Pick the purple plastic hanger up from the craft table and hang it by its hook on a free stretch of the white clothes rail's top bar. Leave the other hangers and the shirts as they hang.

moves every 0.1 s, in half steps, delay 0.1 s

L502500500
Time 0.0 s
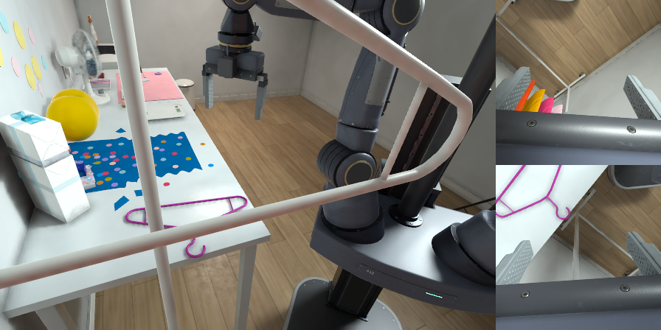C534 R498559395500600500593500462110e575505409 L637530294500600500593500463110e665503360

R501506504500506500500
R503516512500514498500
R502528518500522498500
R501538522499530496500
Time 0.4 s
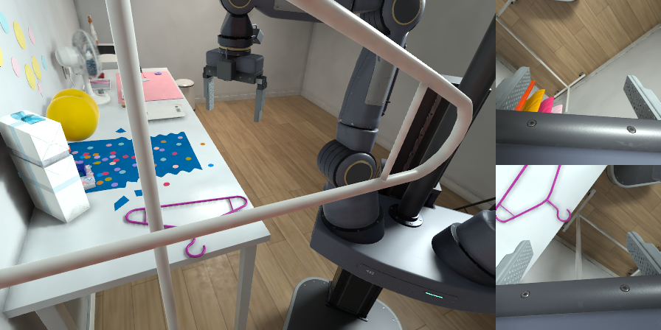C534 R498561397501600500590499456110e574505409 L637530294500600500593500463110e665503360

R502544526499536496500
R502548528499538496500
R502550530499538496500
R502548530499538496500
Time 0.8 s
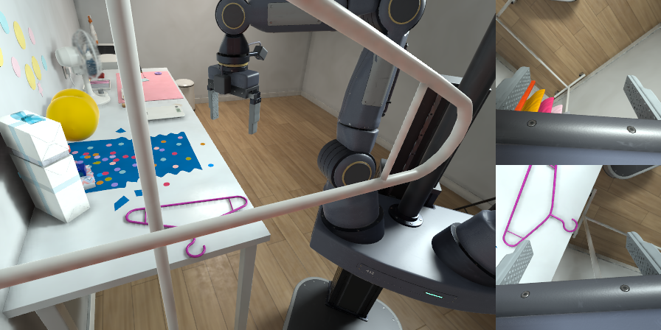C534 R498573403504600498574496432110e573504406 L637530294500600500593500462110e665503360

R502548528499538496500
R502548528499538496500
R502550528499538496500
R502548528499538496500
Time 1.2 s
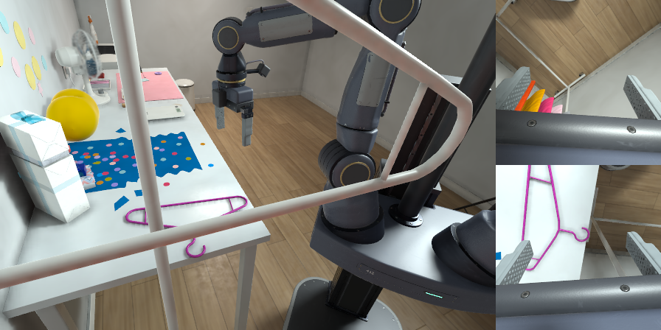C534 R498583409506600496552493415110e569503404 L637530294500600500593500463110e665503360

R504548528499538496500
R504548528499538496500
R506548527499538496500
R504546528500538498500
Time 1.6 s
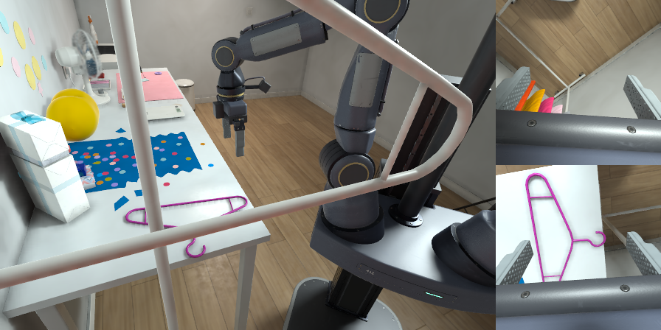C534 R498592414508599494529492405110e565503402 L637530294500600500593500463110e665503360

R506548527499538496500
R504548526499538496500
R506550525501538496500
R506548527502538498500
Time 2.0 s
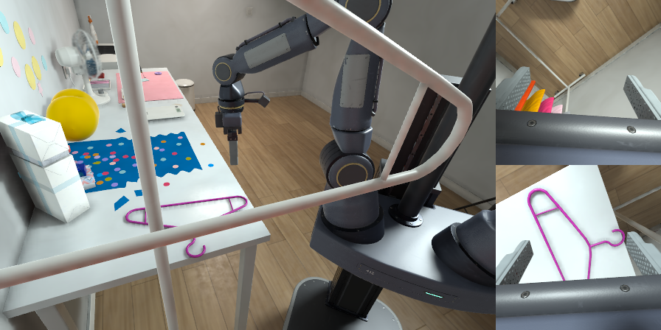C534 R499603420508599491502491400110e557504401 L637530294500600500593500463110e665503360

R506548527502538498500
R506548525502538498500
R506548525499538496500
R507548525499538496500
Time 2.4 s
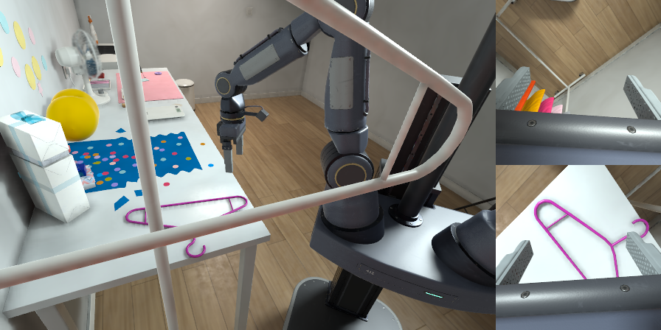C534 R500613425508599489474492404110e549505401 L637530294500600500593500462110e665503360

R507548525502538498500
R507548523502538498494
R507548523502538498500
R505548523501538496489
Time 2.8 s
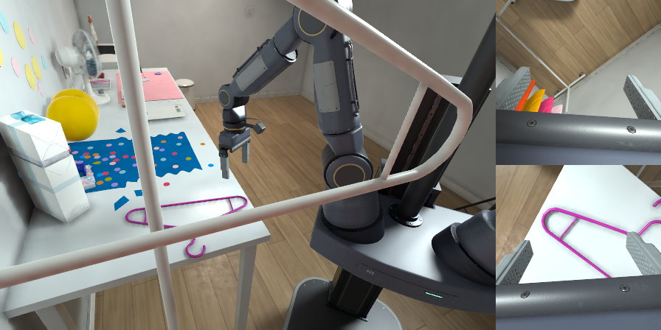C534 R501623430507599487448493415109e539508402 L637530294500600500593500463110e665503360

R505546523501538496500
R507548523502540498495
R507546521503538497500
R508548519503538497494e461526519
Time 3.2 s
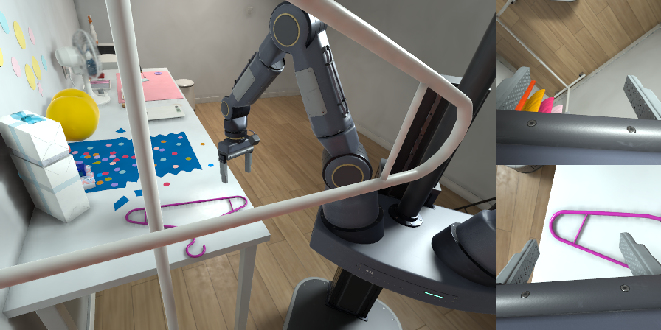C534 R502634435506599486426495433094e529513404 L637530294500600500593500462110e665503360

R506548519502538498500e464528522
R508548517502538498500 L502500502
R505546515503536497500
R505542513503534497500
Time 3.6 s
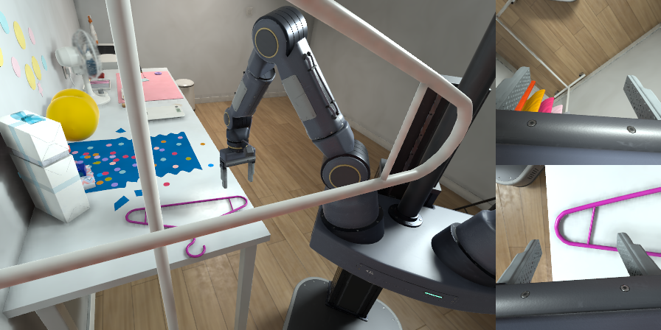C534 R503644439505599486411498455088e520520408 L637530294500600500593500462110e665503360

R504534509502528498500
R503524505500520500500
R503512503500510500500
R502504502
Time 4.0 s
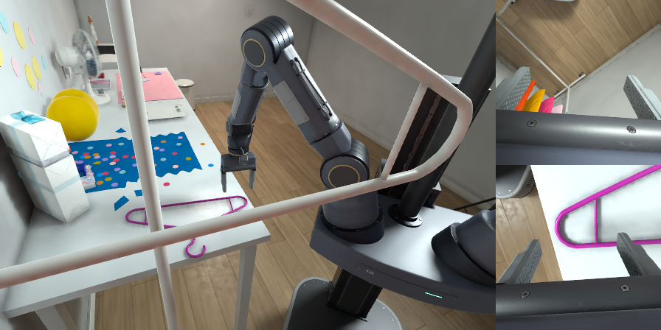C534 R504651441504599486404500472088e515525411 L637530294500600500593500462110e665503360

hold
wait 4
R504498499
hold
hold
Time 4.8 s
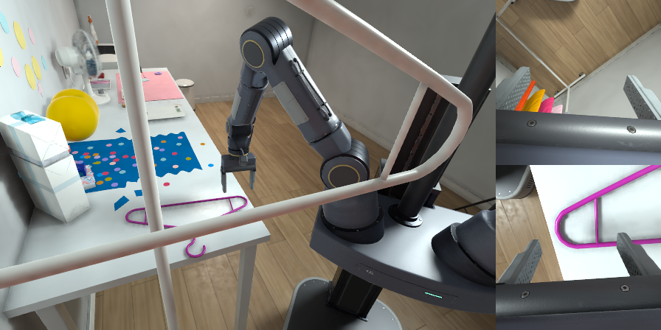C534 R504651441504599486404500473088e514525411 L637530294500600500593500463110e665503360

R502502500
R502518498
R503538495500502500500
R505550495
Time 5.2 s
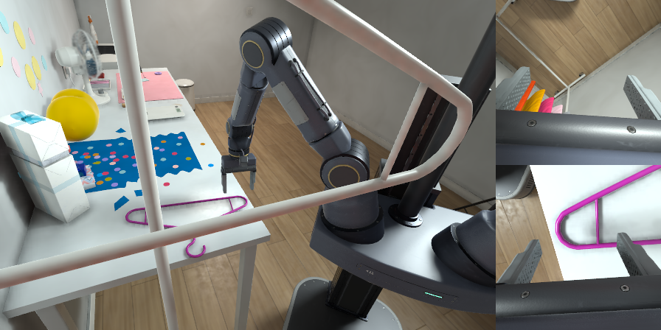C534 R504653440504599486404500473088e513526412 L637530294500600500593500463110e665503360

R505548495
R503540495
R503532495
R503518497
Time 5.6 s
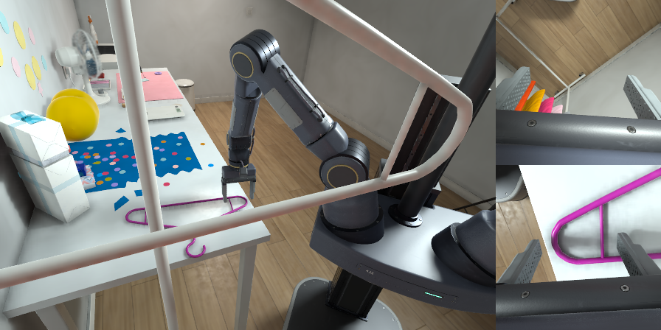C534 R504663439504599486404500473088e508533416 L637530294500600500593500462110e665503360

hold
R502500500502500500460
hold
hold
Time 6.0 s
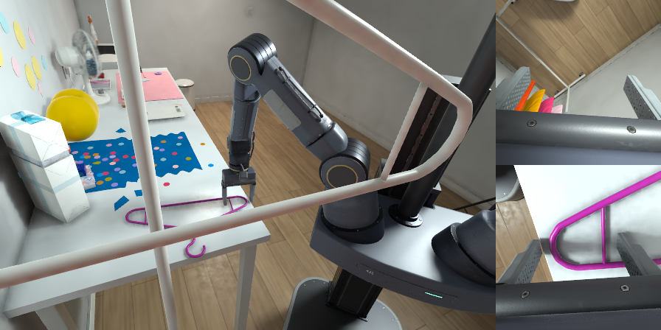C534 R504665439504599487404500473088e507535417 L637530294500600500593500463110e665503360

hold
hold
hold
R504496499500500500490
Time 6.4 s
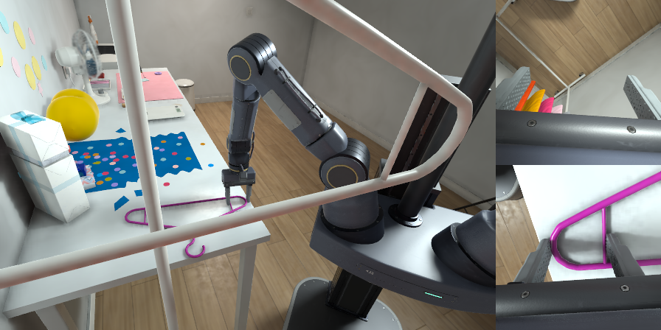C534 R504665439504599487404500473063e507535417 L637530294500600500593500463110e665503360

R504478499500500500490
R502454500500500500490
R500434500
R502432500
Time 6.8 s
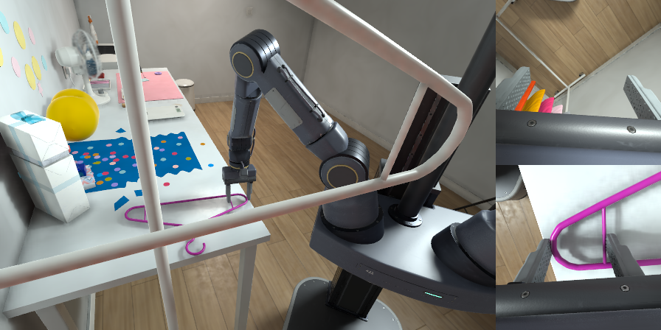C534 R505660439504599487404500473063e509531415 L637530294500600500593500462110e665503360

R502454500
hold
hold
hold
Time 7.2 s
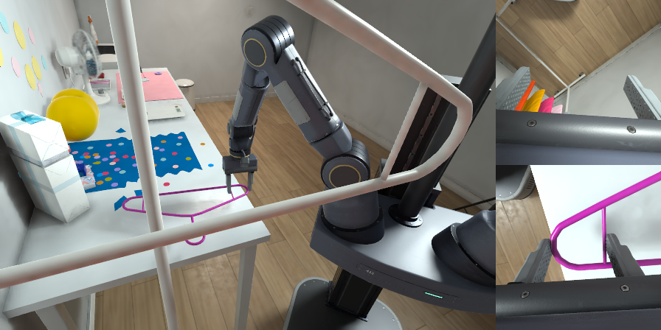C534 R505651439504599487404500473063e515525411 L637530294500600500593500463110e665503360

hold
R502498500
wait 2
R506488499497494497500
R512476497494486491500
R520462496489480486500
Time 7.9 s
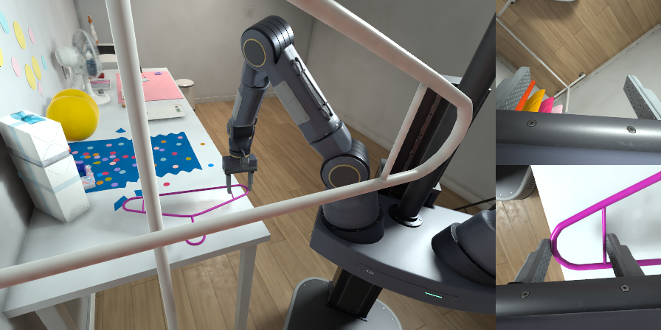C534 R505651439505599487404501472063e515525410 L637530294500600500593500463110e665503360

R529454494488476482500
R541450493487474478500
R551448489489472476500
R555448488489472476500
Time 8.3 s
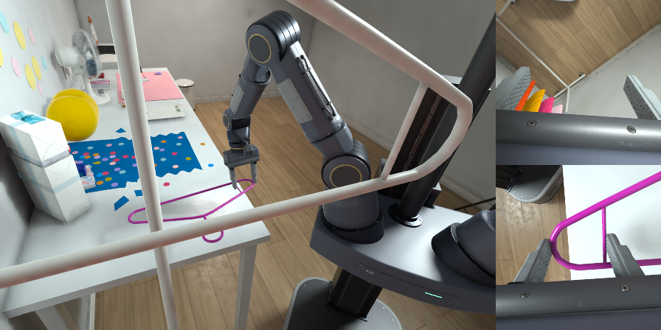C534 R512641437522595480412511454063e519521407 L637530294500600500593500463110e665503360

R558450485489472476500
R558452483488474474500
R557452481488476474500
R556454476486476472500
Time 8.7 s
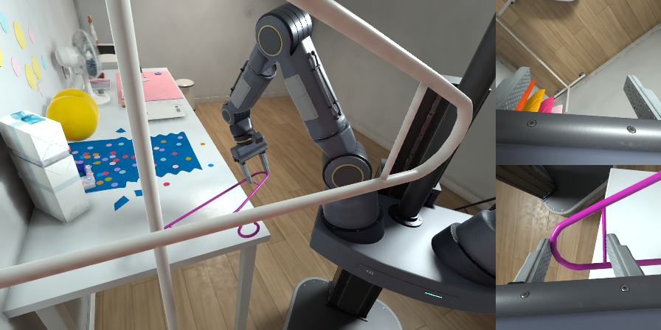C534 R522632435541589480424520438063e522518405 L637530294500600500593500462110e665503360

R554452468484476473500
R545450453484476473500
R536446439482480473500
R518446422478486476500
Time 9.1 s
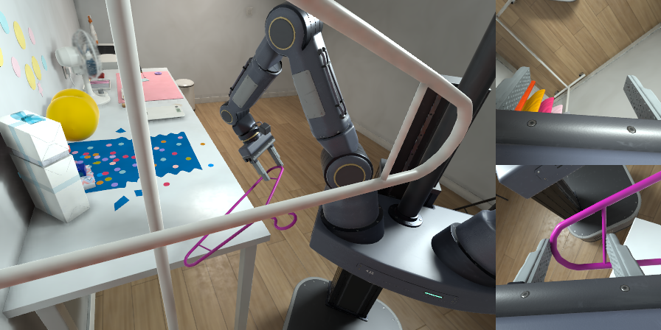C534 R534620426563575480444527422063e529513403 L637530294500600500593500463110e665503360

R500446408477492480500
R488448398478500484500
R481450396477506489500
R479450394477512491500
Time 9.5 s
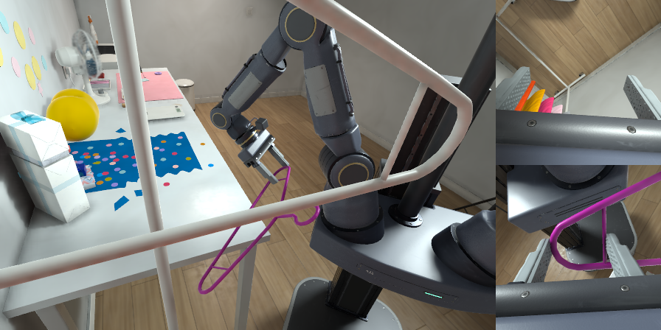C534 R533609407573563473451521416063e534511401 L637530294500600500593500462110e665503360

R481448394478516493500
R483446393478518494500
R485444393478520494500
R485442395478522494500
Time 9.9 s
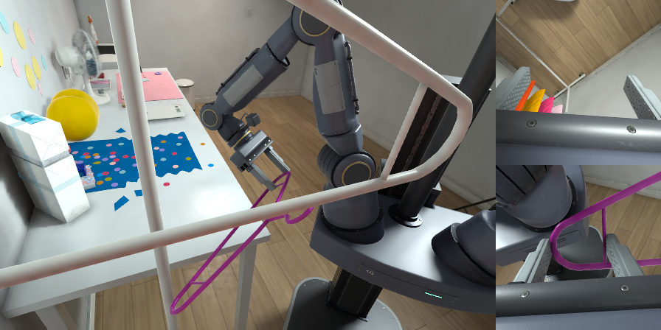C534 R530600388573555459445513418063e537509401 L637530294500600500593500463110e665503360

R485438395478524493500
R486432397478526493500
R485428401478526493500
R483422405477524491500
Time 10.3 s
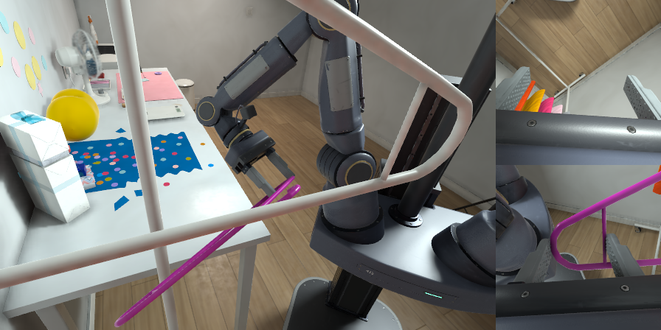C534 R527587366568544442433505426063e543507402 L637530294500600500593500463110e665503360

R482418410475522489500
R481414414475522489500
R478412419477522489500
R479410421479520488500
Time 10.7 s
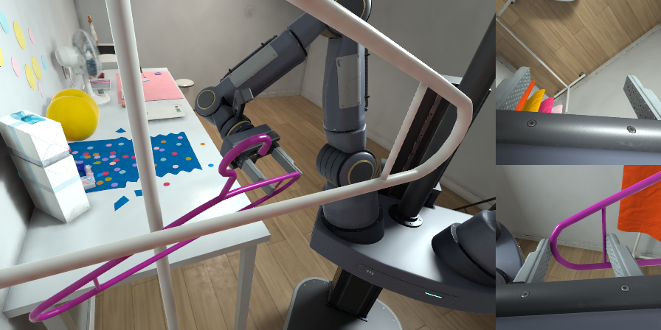C534 R524571348561529426423499436063e548506405 L637530294500600500593500463110e665503360

R477408423477520487500
R476408425477520487500
R474406426479518486500
R470404429479516488500
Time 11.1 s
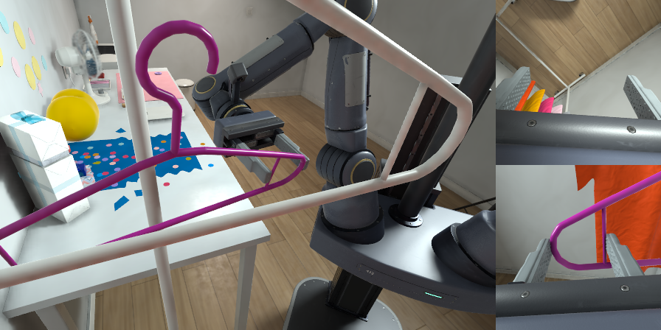C534 R520552332553511416416498446063e551506406 L637530294500600500593500463110e665503360

R467406432479516488500
R466412438479516488500
R468420446481514488500
R473438459486510491500
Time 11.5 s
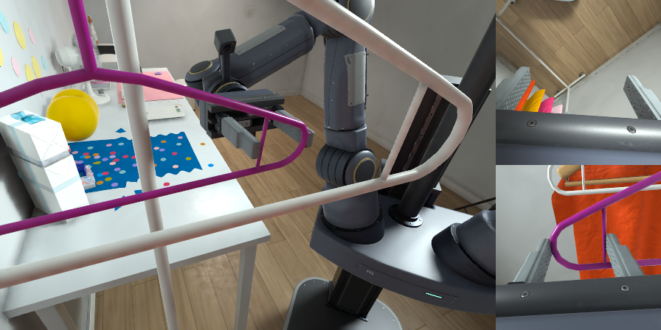C534 R514533318545495411411498455063e550506407 L637530294500600500593500462110e665503360

R480456472490508494500
R489476486
R497492497498502498500 L502498502
hold
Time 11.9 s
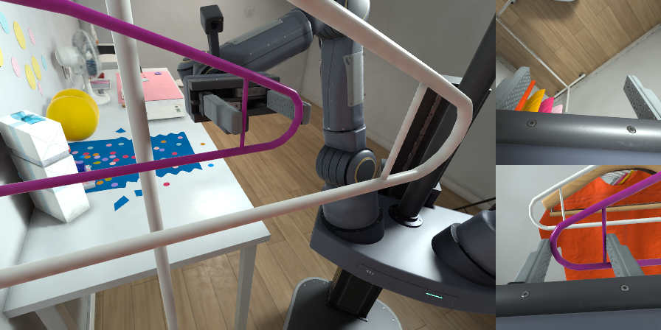C534 R510524311540487409409500460063e547507406 L637530294500600500593500462110e665503360

hold
R502498502
hold
hold
R503498503
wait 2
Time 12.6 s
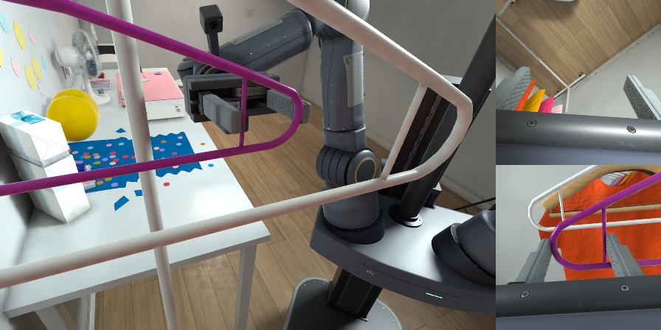C534 R510524311540486409409500460063e547507406 L637530294500600500593500463110e665503360

hold
R506474501500502502500
R510450500
R515438503500502502500e529494512
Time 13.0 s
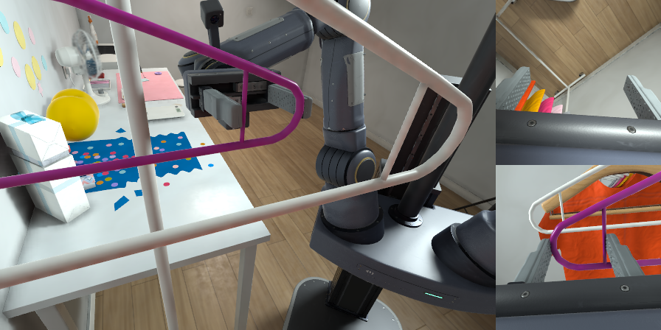C534 R510521311539487409408500460063e548506406 L637530294500600500593500462110e665503360

R516444507
R521450510
R527458512
R534474515
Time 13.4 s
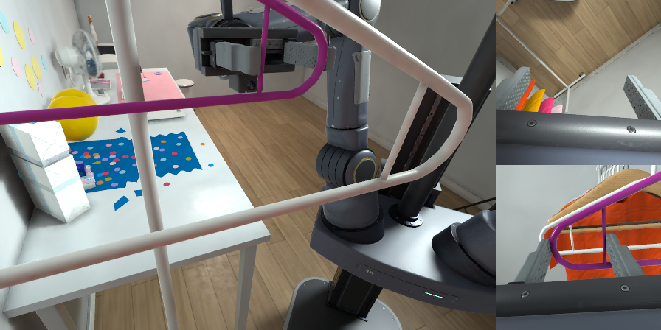C534 R514510312539487409408500461063e554506409 L637530294500600500593500463110e665503360

R536492517
R532506514
R525514511
R518518508
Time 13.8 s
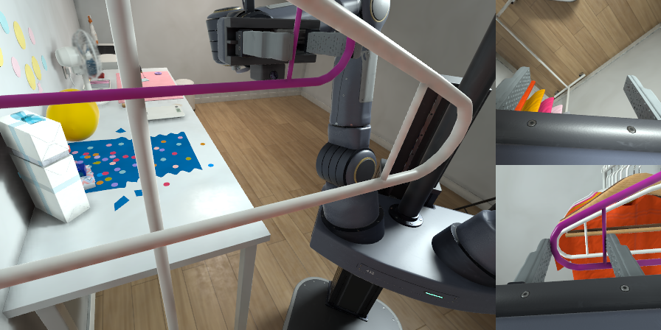C534 R520509315539487409408500461063e560506413 L637530294500600500593500463110e665503360

R516518507
R513520505
R511522506
R510524506
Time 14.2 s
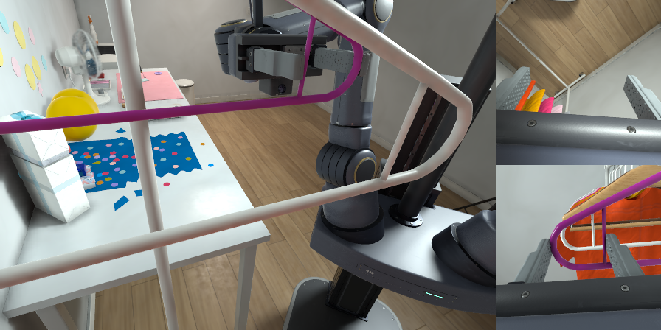C534 R523513316539487409408500461063e562506414 L637530294500600500593500463110e665503360

R509524504
R507516503
R502506502
hold
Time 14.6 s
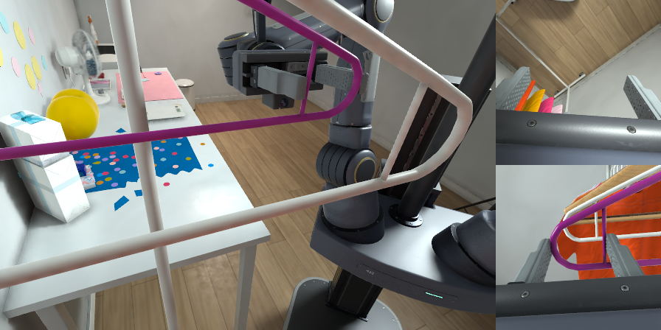C534 R524517317539487409408500461063e563506414 L637530294500600500593500462110e665503360

hold
hold
hold
R502498502500500500525
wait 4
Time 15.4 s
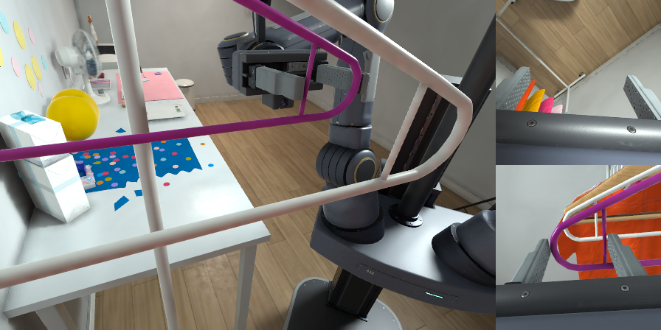C534 R524517317539487409408500461074e563506414 L637530294500600500593500463110e665503360

hold
hold
hold
R496500509
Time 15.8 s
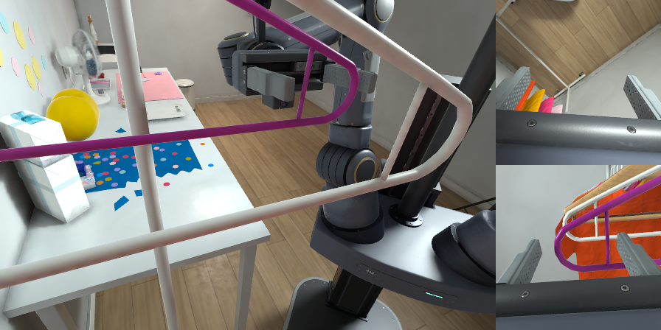C534 R524517317539487409408500461088e563506414 L637530294500600500593500463110e665503360

R489504525
R486506548500500500522
R490508566
R506506574
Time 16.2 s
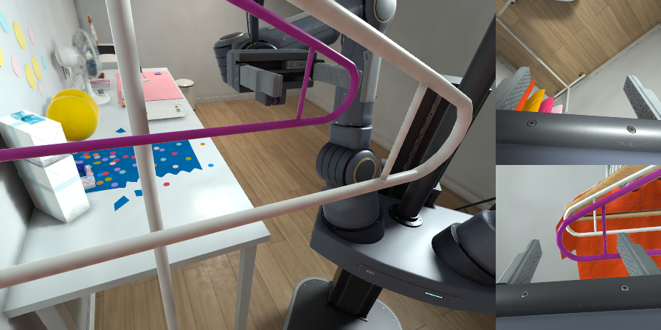C534 R522518323539487409408500461088e564506414 L637530294500600500593500462110e665503360

R528506574e553504509
R543504564
R545502547
R535500529
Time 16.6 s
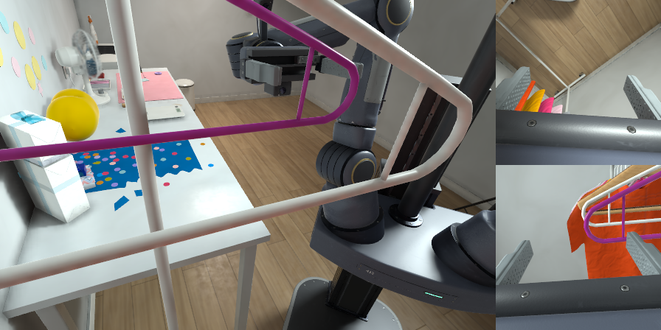C534 R528520338538487409408500461110e577507417 L637530294500600500593500463110e665503360

R518500515
hold
hold
hold
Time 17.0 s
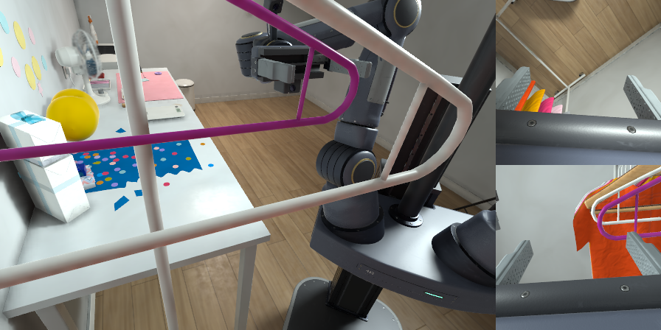C534 R530520340539487409408500461110e579508418 L637530294500600500593500463110e665503360

hold
hold
hold
hold
